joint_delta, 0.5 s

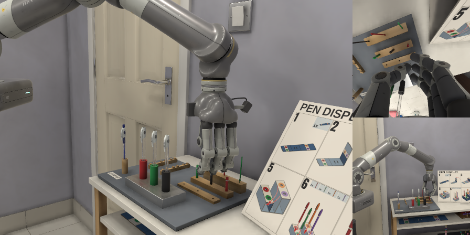R joints 7 59 -19 63 -2 70 28, 742 -205 866, 2 -2 -100, 29 -96 2, 0, tips 0 -13 175, 30 6 177, 0 11 179, -30 8 177. Torso joints 751. Base. Camera 648 -931 1118, 1 98 -19, 100 0 3

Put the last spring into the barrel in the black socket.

R454359463606451528502499t500504498i500501500m500493497r500500500 B500500500
